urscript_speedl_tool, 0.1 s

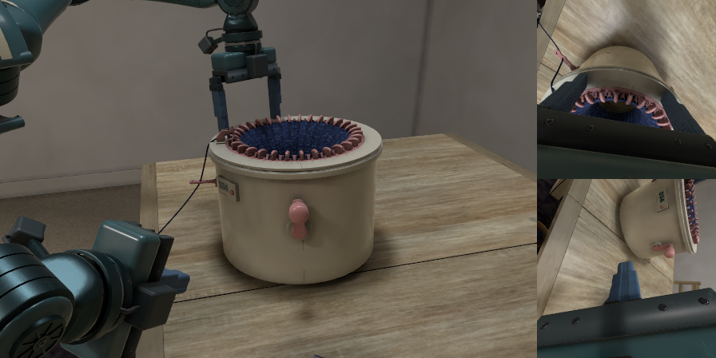R -104 293 397, 31 51 80, 34 -85 41, 0. L -37 235 804, 7 100 -7, 76 -1 66, 110. Camera 448, -1 40 91, 100 2 0

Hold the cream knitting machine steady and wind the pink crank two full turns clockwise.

speedl(in_tool([0.012, -0.020, 0.100, -0.43, 0.07, -0.01]), a=5) # right
rq_move(254) # right
speedl(in_tool([-0.001, -0.004, 0.000, 0.06, -0.01, 0.67]), a=5) # left
rq_move(0) # left
